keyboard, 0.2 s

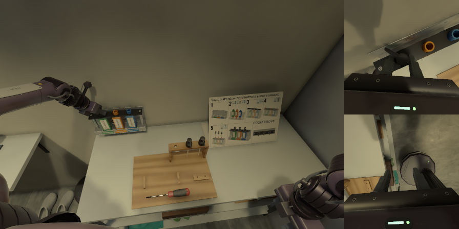R 342 580 105, 5 100 1, 11 0 -99, 50. L -376 592 569, 18 88 43, 93 0 -37, 31. Base. Head 16 47. Camera 811, 0 73 68, 100 0 0

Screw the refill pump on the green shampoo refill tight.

L> f1 w1 e20 x4
